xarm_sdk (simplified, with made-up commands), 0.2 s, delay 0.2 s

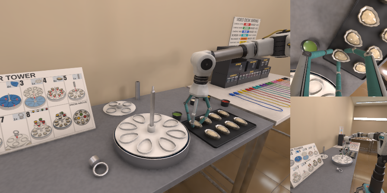R 484 -238 843, 0 0 -100, -98 19 0, 45, tips 0 -29 199, 25 14 199, -25 14 200. Base. Camera 185 405 1253, 65 -65 -38, -70 -71 1
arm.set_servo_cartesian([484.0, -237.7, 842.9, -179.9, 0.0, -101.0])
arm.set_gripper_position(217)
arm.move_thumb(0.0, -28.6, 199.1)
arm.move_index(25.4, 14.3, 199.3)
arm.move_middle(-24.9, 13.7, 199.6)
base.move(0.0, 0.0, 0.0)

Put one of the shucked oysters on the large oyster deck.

arm.set_servo_cartesian([485.8, -236.6, 858.6, -180.0, 0.0, -100.5])
arm.set_gripper_position(140)
arm.move_thumb(0.0, -25.0, 198.1)
arm.move_index(18.1, 11.1, 197.3)
arm.move_middle(-18.4, 10.7, 197.6)
base.move(0.0, -0.1, 0.0)
